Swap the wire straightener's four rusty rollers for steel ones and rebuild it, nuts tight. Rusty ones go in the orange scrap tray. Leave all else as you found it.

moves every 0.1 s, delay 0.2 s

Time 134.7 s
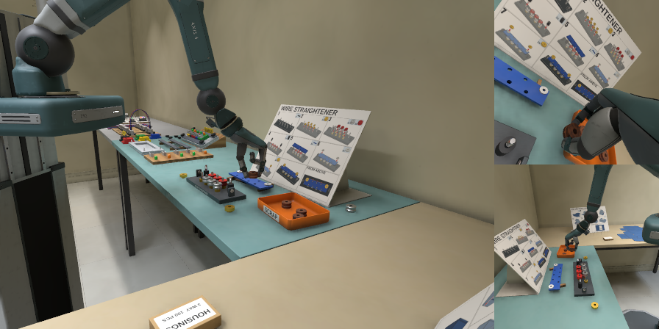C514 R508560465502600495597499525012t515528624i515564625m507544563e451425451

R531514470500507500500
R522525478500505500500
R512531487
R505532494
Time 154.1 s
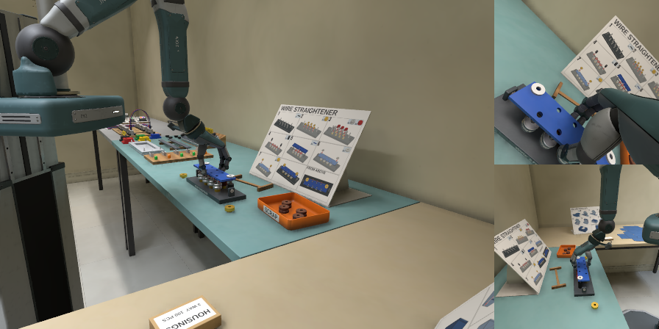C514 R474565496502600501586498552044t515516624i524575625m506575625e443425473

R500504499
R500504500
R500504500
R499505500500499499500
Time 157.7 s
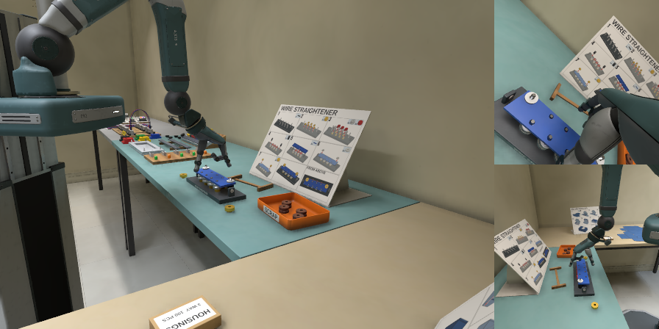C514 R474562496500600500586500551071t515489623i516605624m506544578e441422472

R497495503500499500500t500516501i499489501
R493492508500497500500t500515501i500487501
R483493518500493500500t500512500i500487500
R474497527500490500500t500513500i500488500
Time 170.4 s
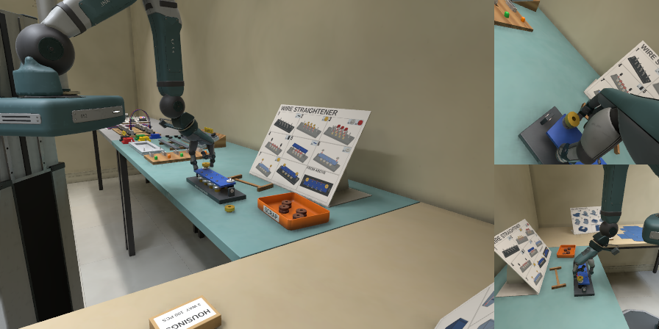C514 R464565512500600500575500566029t515518624i514581626m506544574e436425483

R491500493i502491499
R490500495500499500500i502490499
hold
R495500500i503491500
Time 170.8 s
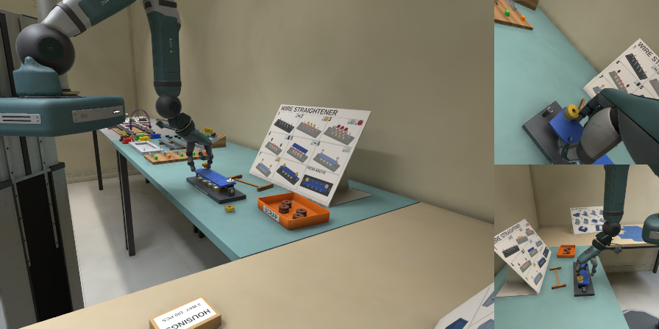C514 R462565509500600500576500565028t515518624i514578625m506544574e436425482

hold
Ri502497500
Ri501500500
Ri501502500
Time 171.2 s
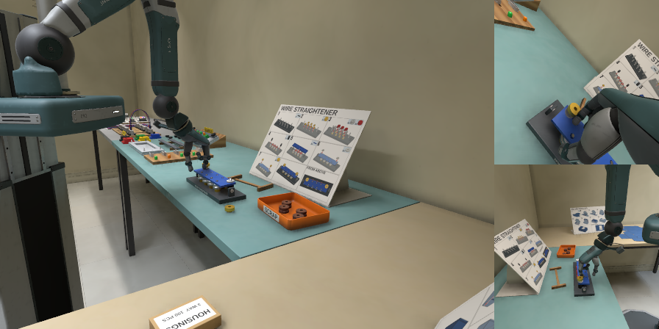C514 R460565508500600500576500565023t515518624i516569625m506543574e436425482

Ri500504501
R496501504500498500500i500505501
R492501506500497500500i500506501
R491501508500497500500i501506501
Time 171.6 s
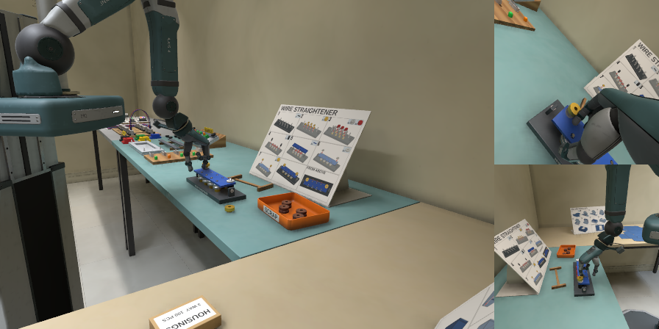C514 R460565508500600500576500566023t515518624i516570625m506544574e436425482

R492501510500497500500i501508501
R495502511500497500500i500509501
R497502512500497500500i500510500
R500501513i499511500
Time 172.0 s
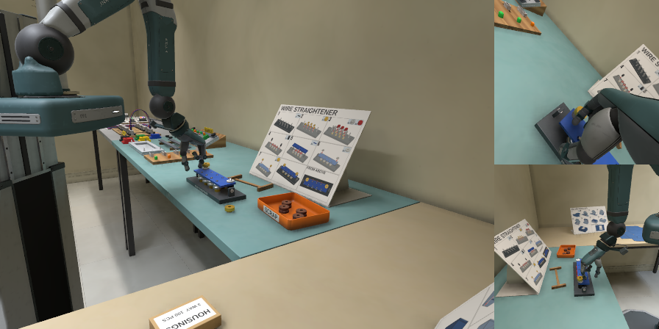C514 R456565510500600500573500568023t515518624i516570625m506544574e434425484

R504500513499498500500i499511500
R507500511
R509500508500500500500i498508500
R510500506
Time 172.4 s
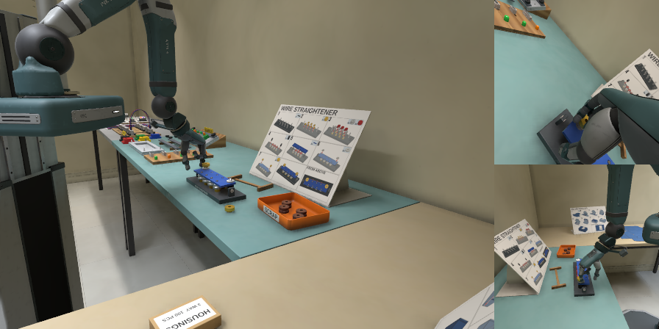C514 R456565515500600500571500571026t515518624i516576625m506544574e433425486

R510500503500502500500i498503500
R511500500i499500501
R510500496500503500500i500495500
R508500494500503500500i501494500
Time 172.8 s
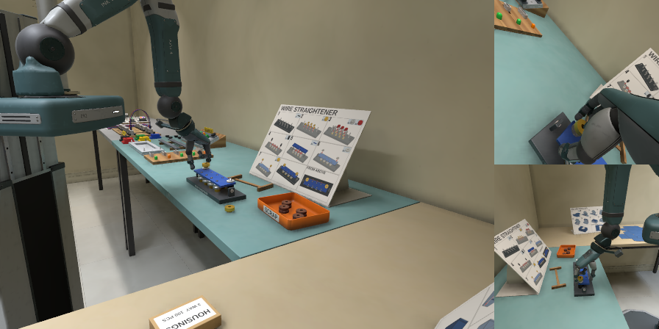C514 R460566517500600500572500570029t515518624i514582625m506544574e434426486

R506500492500503500500i501494500
R503500490i501494500
R499499489500502500500i500494500
R496499489i500493499
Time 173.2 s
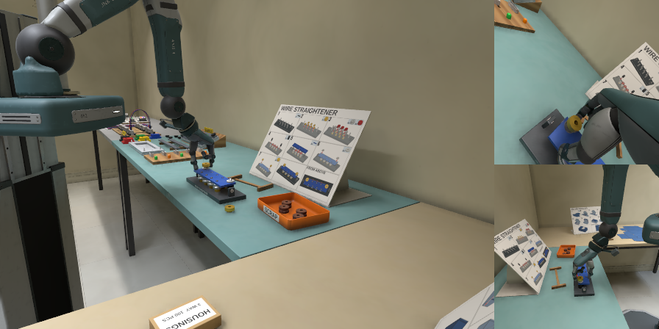C514 R464566514500600500575500567028t515518624i515579626m506544574e435426484

R493500489i500491499
R491500491i501489499
R488500494500499500500i502488499
R487500498500498500500i503487499
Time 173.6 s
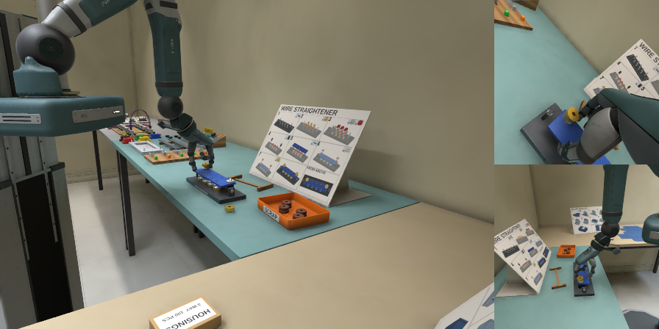C514 R463566510500600500576500565029t515518624i513581626m506544574e436425483

R487500502500497500500
R490500506500497500500
R492501508500497500500i501500500
R494501510500497500500i501504500
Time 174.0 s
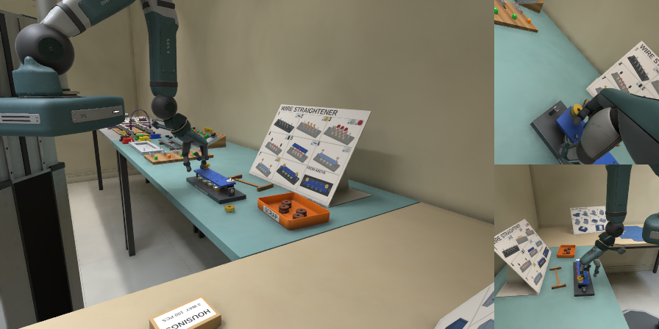C514 R458566509500600500574500567023t515518624i515568624m506543574e435425483

R496501510500497500500i500506501
R500501511i500507501
R503501511500498500500i499508501
R505501510i499509501
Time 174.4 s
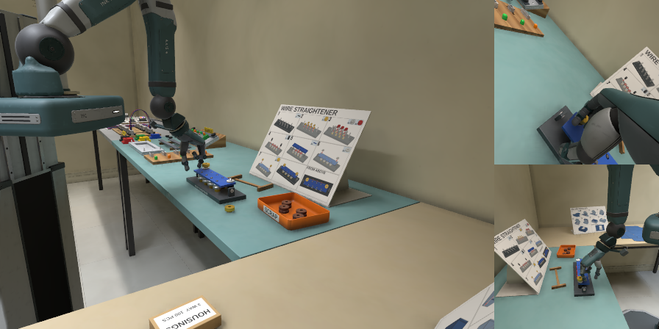C514 R456566513500600500572500570023t515518624i516568624m506544574e434425485

R508500508i499509501
R510500506500501500500i498508501
R511500503500502500500
R511500499500502500500i498505500
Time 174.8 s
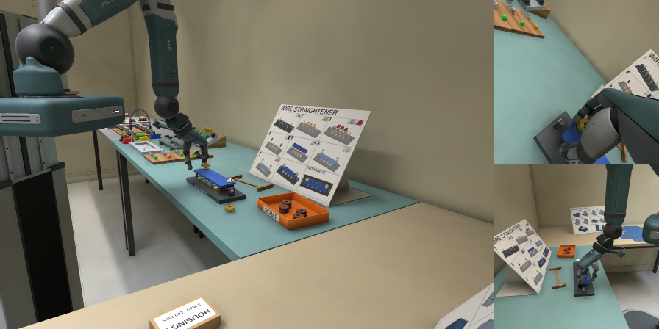C514 R458566516500600500571500571025t515518624i516574625m506544574e433426486

R510499496500503500500
R508499493500503500500i499500500
R506500491500503500500i500498500
R503500489i500496500
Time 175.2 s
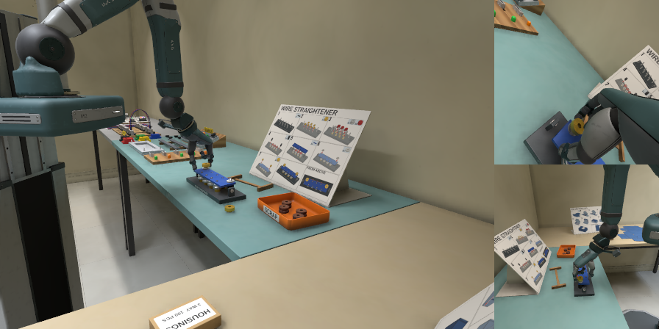C514 R462566516500600500573500568029t515518624i514580626m506544574e435426485

R500500489500502500500i500495500
R497500490i500494500
R494500490i501492499
R491500492i501490499
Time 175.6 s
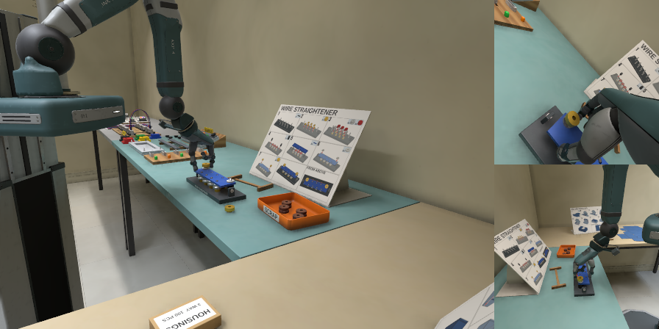C514 R463566512500600500575500566029t515518624i514581626m506544574e436426483

R489500494i502489499
R487500498500498500500i503488499
R486500502499497500500i503489499
R489500506499496500500
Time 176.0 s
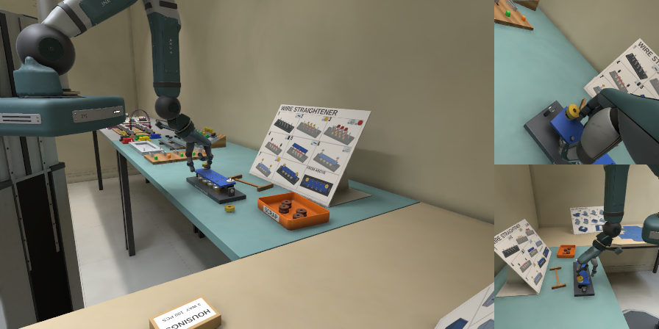C514 R461566509500600500576500565027t515518624i514577625m506544574e436425483

R492501509500496500500
R494501510500497500500i501502501
R497501511500498500500i500504501
R500500511500498500500i500506501
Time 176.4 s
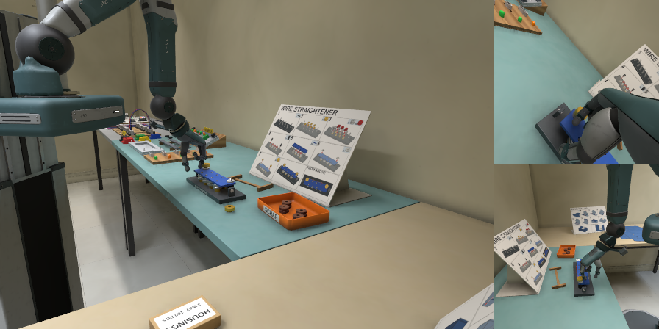C514 R457566511500600500573500569023t515518624i516568624m506543574e434425484

R503500511i499507501
R505500510i499508501
R508500508i499508501
R510500505i499507501
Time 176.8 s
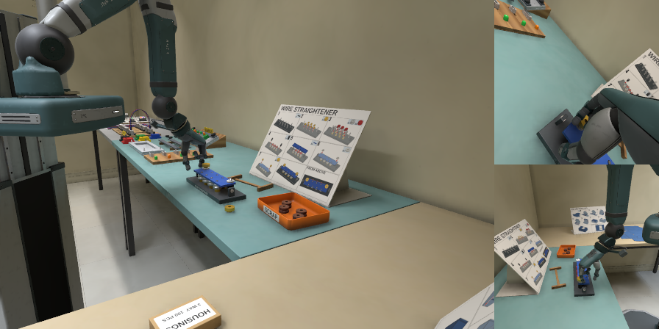C514 R457566515500600500571500570023t515518624i516570625m506544574e433425486

R511500502500501500500i498506500
R511500499500502500500
R511500496500503500500
R511500499
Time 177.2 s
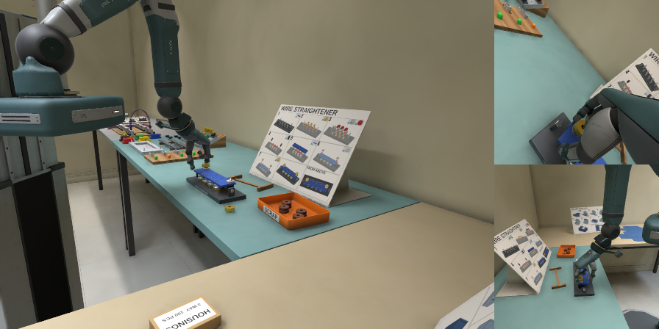C514 R460566517500600500572500570027t515518624i516577626m506544574e434426486

R511499503i499499500
R507499504500501500500i500497500
Ri501496500
R501500500
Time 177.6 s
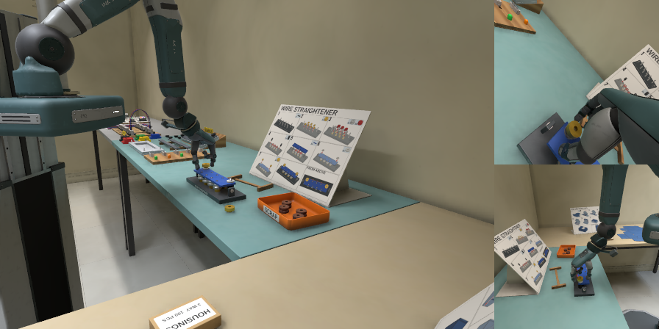C514 R465566517500600500573500568028t515518624i514579625m506544574e435426485

hold
R500500499
R499500498
R498500496
R497500495
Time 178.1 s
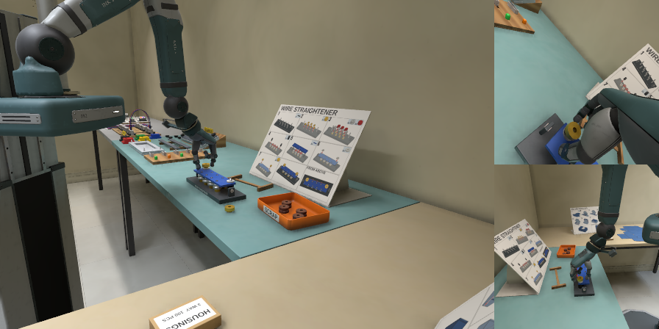C514 R465566517500600500574500568027t515518624i515576625m506544574e435426485

R497500494
R498499494500501500500
R500500494
R500500493500501500500i500497500
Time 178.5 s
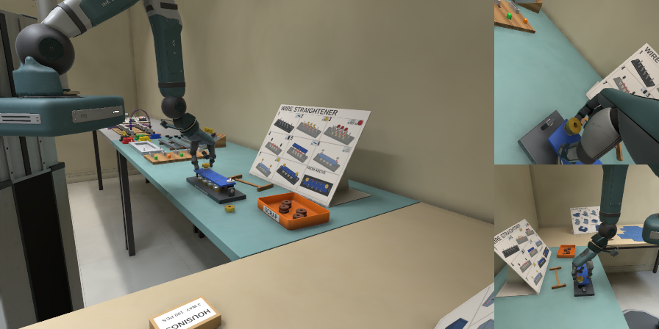C514 R464566515500600500574500568027t515518624i515577626m506544574e435426484

R499500493500501500500
R498500493500501500500i500495499
R498500493i500494499
R498500493500501500500i500492499
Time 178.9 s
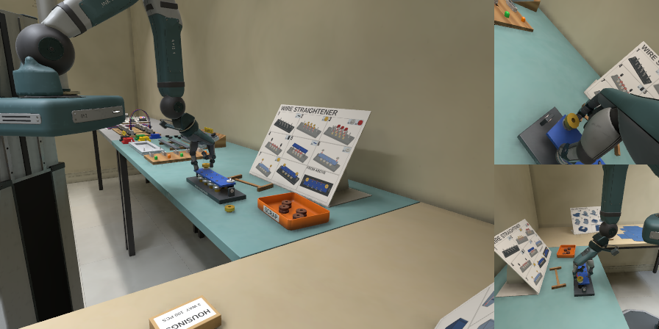C514 R464566513500600500575500566028t515518624i515579626m506544574e436426484

R496500493i500491499
R495500494i501491499
R495500495i501491499
R494500496i502491499
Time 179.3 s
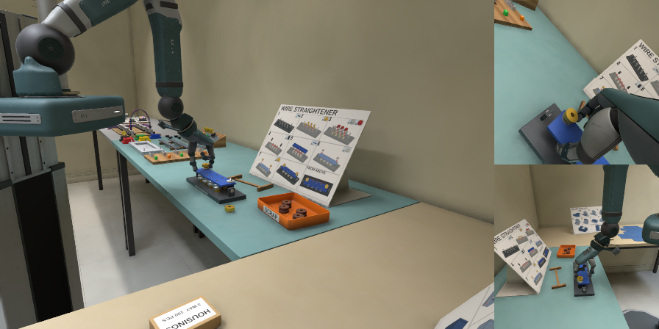C514 R463566511501600500576499565028t515518624i514578625m506544574e436426483

R493500497i502491500
R492500498
R492500500499499501500
R492501501499498500500
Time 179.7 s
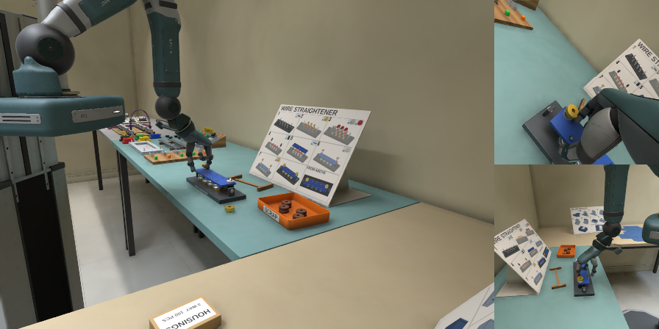C514 R462566509501600500576499565025t515518624i514574625m506543574e436425482

R492501502500498500500i502499500
R492501503500498500500i502501500
R494501505500498500500i501503500
R494501506500498500500i501505501
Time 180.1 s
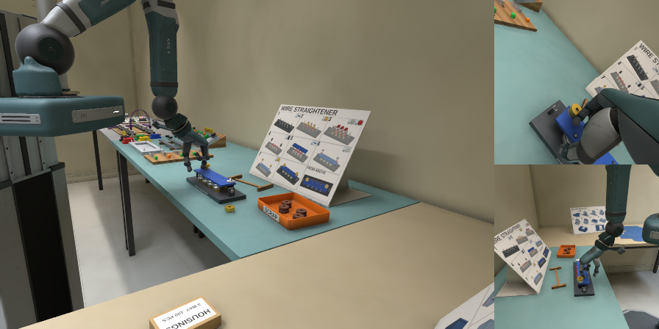C514 R459566509500600500575500566023t515518624i516568625m506543574e436425483

R495501506499498500500i500507501
R497501506499498500500i500508501
R498500507500498500500i499508501
R499500508500498500500i499509501
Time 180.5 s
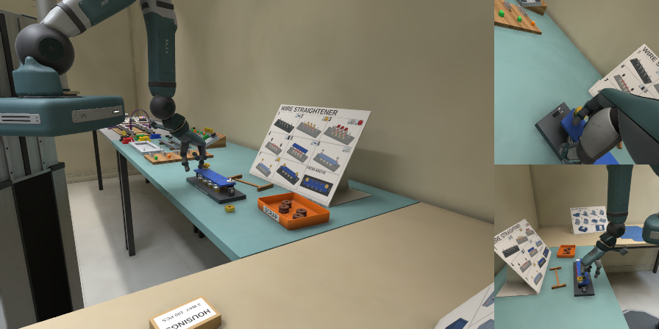C514 R457566510500600500573500568023t515518624i516569625m506544574e434425484

R500501509i499510501
R501501509500499500500i499511500
R503501508500499500500i499512500
R505501508i499513500
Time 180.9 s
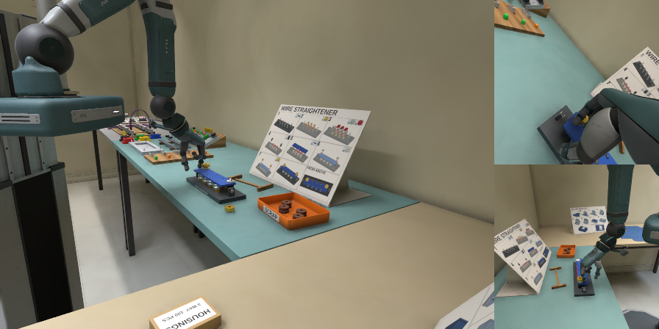C514 R456566512500600500572500570023t515518624i516570625m506544574e434425485

R506500507i498514501
R506500506i498511501
R507500505i498511501
R508500504i497511500
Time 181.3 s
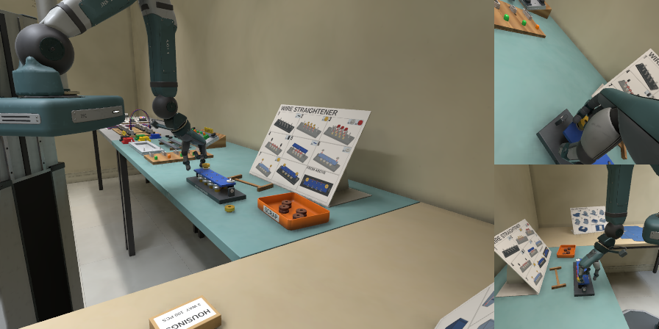C514 R457566515500600500571500571025t515518624i516574625m506544574e433425486

R509500503500501500500
R509500501
R510500500501502500500
R501500500500500500500i496510500 B500500500
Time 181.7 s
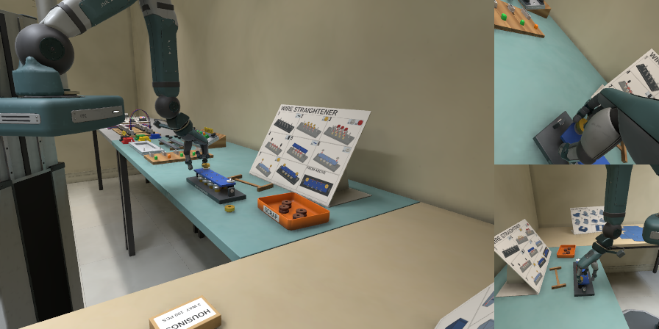C514 R458566516500600499571500571026t515518624i516575625m506544574e433426486

R499500499
Ri498501500
Ri501493500
Ri502491500
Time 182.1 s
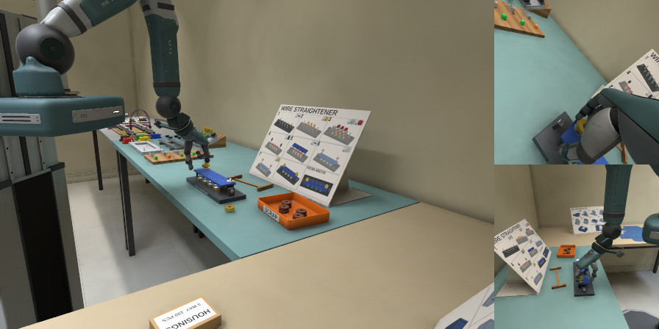C514 R459566516500600499571501571031t515518624i513584625m506544574e433426486

Ri502491500
Ri502491499
R499500499i501491499
R496500500500499500500i501491499
R492499502
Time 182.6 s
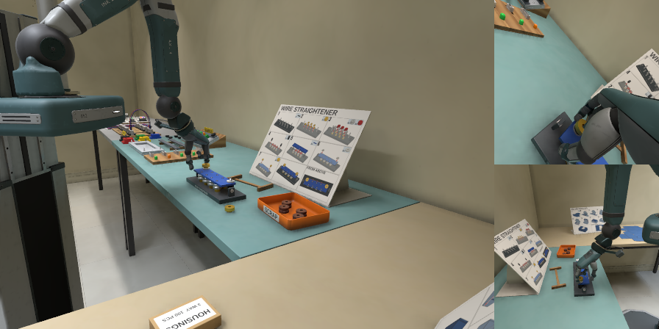C514 R459566517500600499571500571028t515518624i515579626m506544574e433426486

R499499505i500493499
R511499508500501500500i499501500
R519499504500503500500i499504501
R520499496500504500500
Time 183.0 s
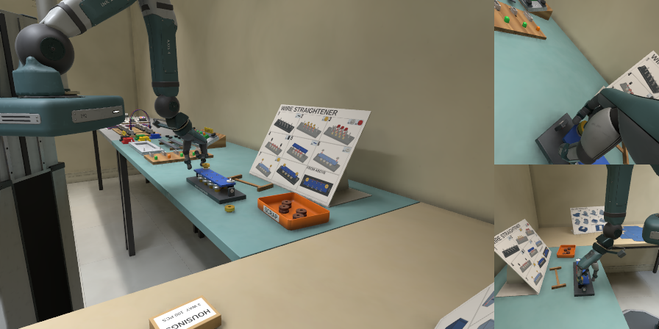C514 R457566517500600500570500571024t515518624i516571625m506544574e433425487

R514499494500503500500
Ri500501500
hold
hold
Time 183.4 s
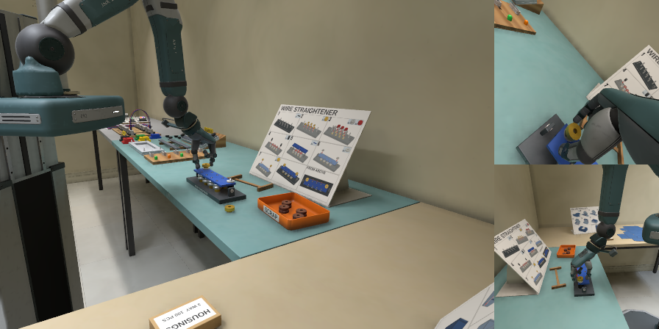C514 R464565518500600500573500568026t515518624i515574626m506544574e435426485

R501499500
Rt500505500i500494500
hold
R501500500t500505500i500494500
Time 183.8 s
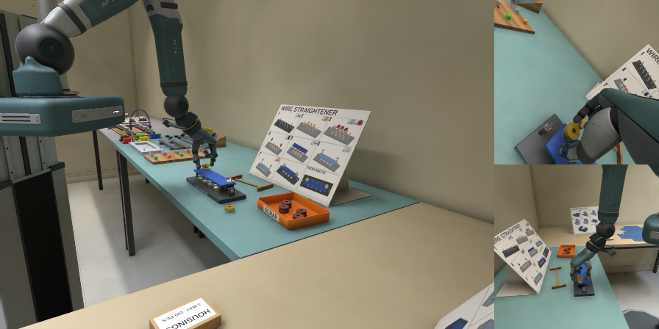C514 R465565518500600499573501568026t515519624i515575626m506544574e435426485

Rt500504500i500494500
Rt500504500i500494500
Rt500504500i500494500
Rt500504500
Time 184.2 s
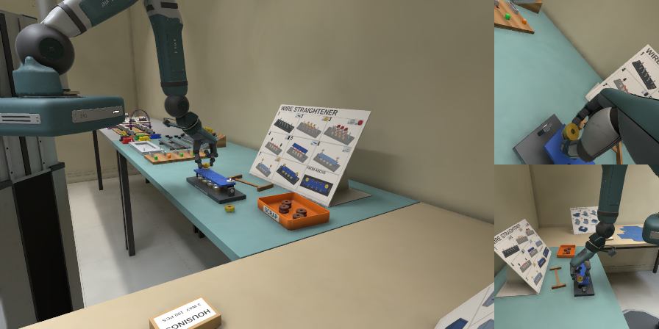C514 R465565518500600499573501568018t515523624i515569626m506544574e435426485

Rt500504500i500499499
Rt500503499i500494498
Rt500507498i501489497m500500498
Rt501512497i502484496m500500497
Rt501512497m500500497
Rt501513497m500500497
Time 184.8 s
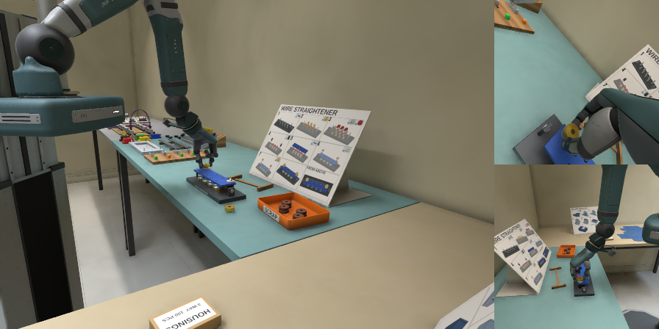C514 R466565518500600499573501568012t515528624i515564626m506544574e435426485

Rm500500497
Rm500500497
hold
Rm500500497
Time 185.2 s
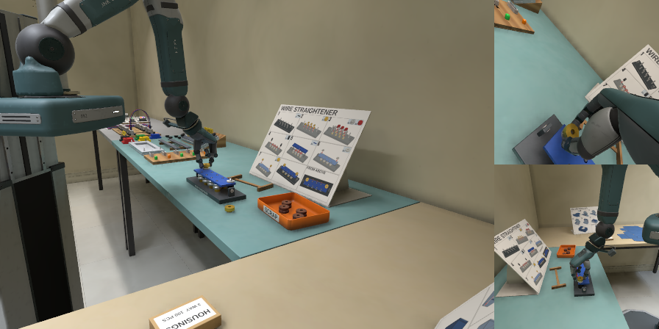C514 R466565518500600499573500568011t515528624i515564626m506544569e435426485

Ri502488497m500500501
Rt500500499i500500499m500500503
Rt500495500i500505500m500500504
Rt496496500i504504500m500500503
Rt490499500i510500500m500500503
Rt486504500i514495500
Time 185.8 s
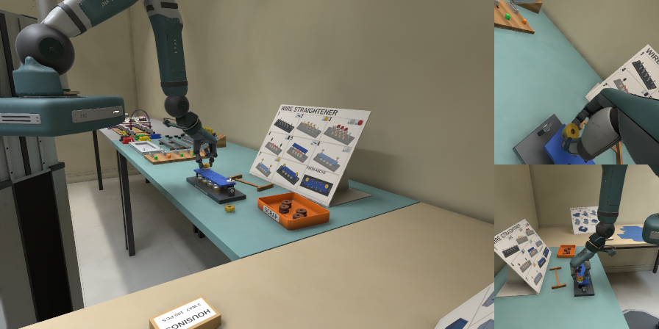C514 R465565518500600499573501568013t515527624i515566626m506544570e435426485

Rt486507500i512493500m500501502
Rt494508500i506492499m500501502
Rt503511500i498489498
Rt510514499i493486497
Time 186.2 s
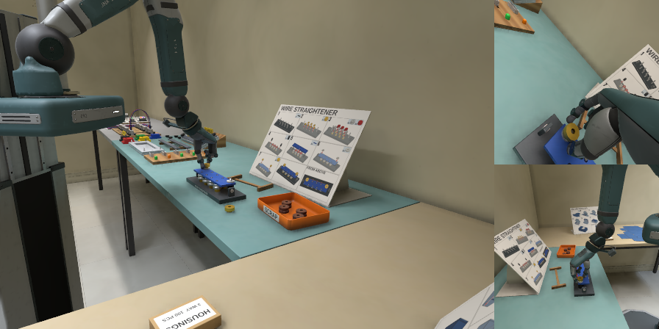C514 R465565518500600499573501568013t504527624i527565626m506544573e435426485

Rt513509499i493489497
Rm500500501
Ri494490496
Rt512509498i494490495
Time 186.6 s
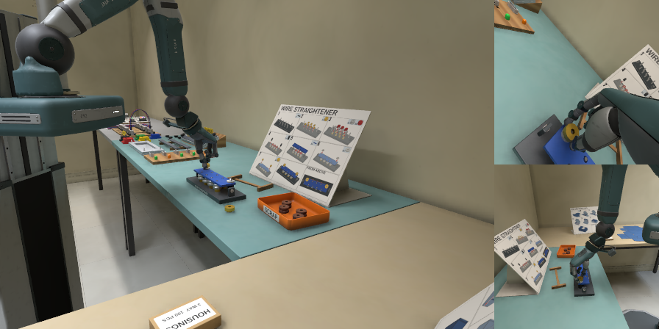C514 R465565518500600499573500568002t502534625i529558626m506545575e435426485

Rt513509497i493490495
Rt514510497i493490495
Rt516510497i494489496
Rt516512497i495488496
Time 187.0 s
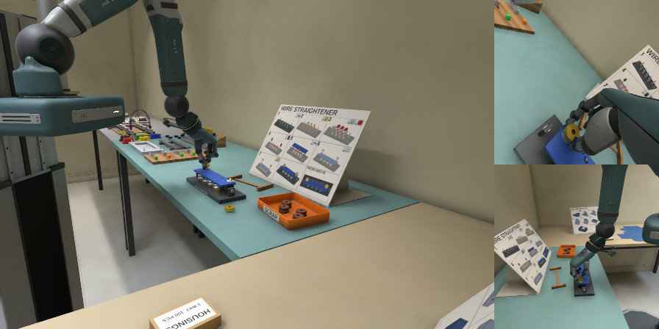C514 R465565518500600499573500568004t502533624i525559626m506545576e435426485

Rt516513497i496488496
R501499498500501500500t512513497
Rt511508498i499492497
Rt510499500i498501499
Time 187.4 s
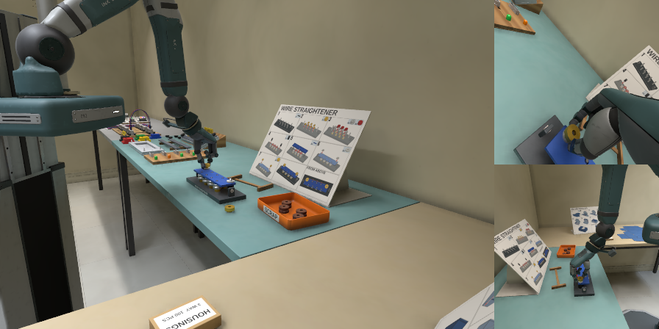C514 R465565518500600500573500568009t505530624i518562626m506545576e435426485

Rt510494501i498506500
Rm500500501
hold
hold
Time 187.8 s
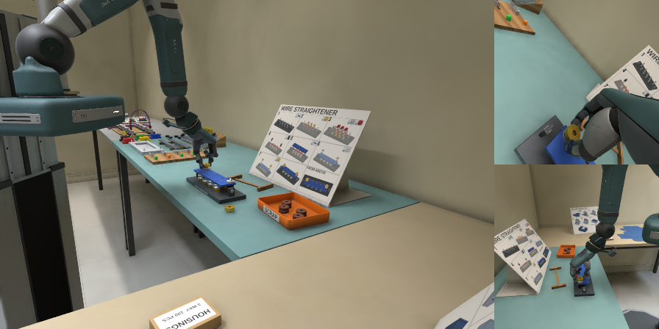C514 R465565518500600500573500568015t512526624i516566626m506545576e435426485

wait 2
Rt500501500m500499499
Ri500501500m500499498
Rt500502500
R500495499t500499500i500502500
R500486499t500501500i500500499
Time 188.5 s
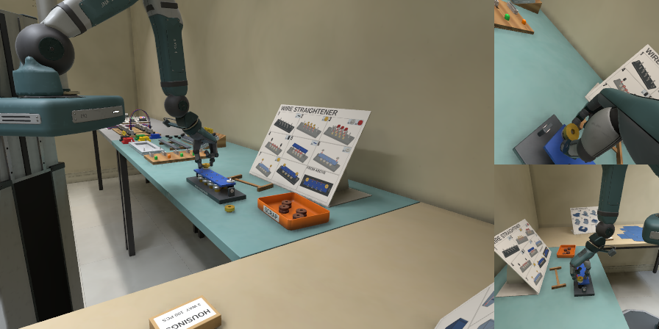C514 R465565518500600500573500568018t515524624i515568626m506544576e435426485

R504484488501503499500t500494500i500506500
R510489472501507499500i500506500
R516495459500511500500
R519498453500513501500
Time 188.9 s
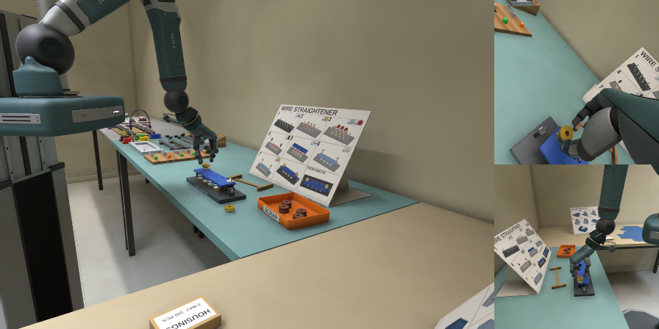C514 R466561517500600500574500568017t515524625i515569625m506544575e433422482

R519500450500514500500
R519500449499514500500
R520500448499514500500
R520500448499515500500
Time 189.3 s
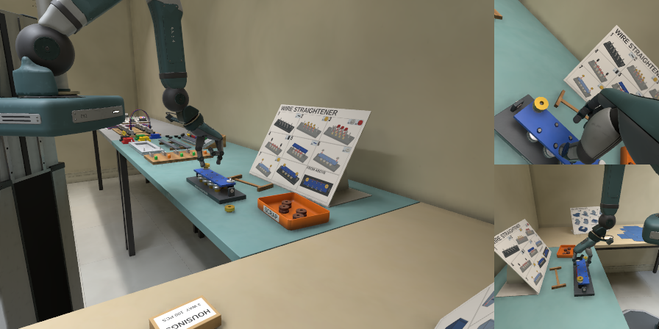C514 R473559498500600501585499552026t515519624i515575626m506544575e438420472

R520500448500515500500
R520500448500515500500
R520501448499515500500
R520501448499515500500
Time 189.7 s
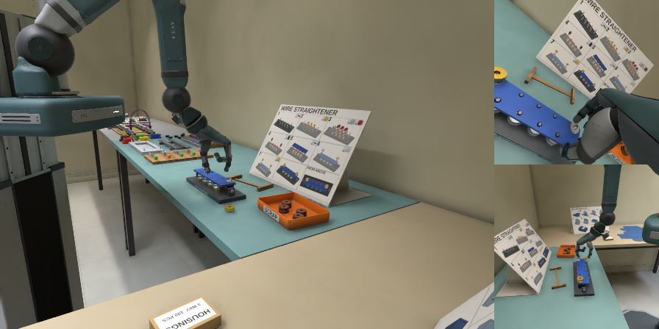C514 R480559477500600500595500533026t515519624i515575626m506544575e443419460

R517508453499513500500
R513519462499510499500
R509525475499506499500
R505524488
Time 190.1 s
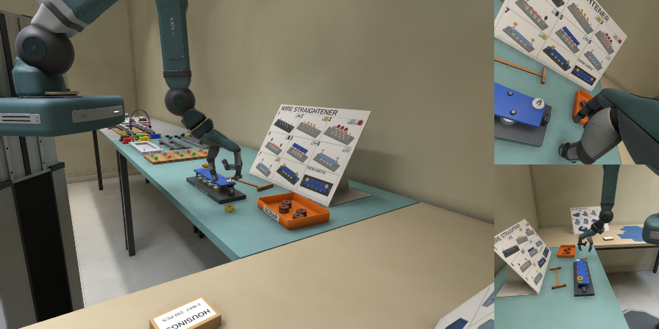C514 R488561456500600500599500512026t515519624i515575626m506544575e448421447

R501516496500501500500
hold
R500501499
hold
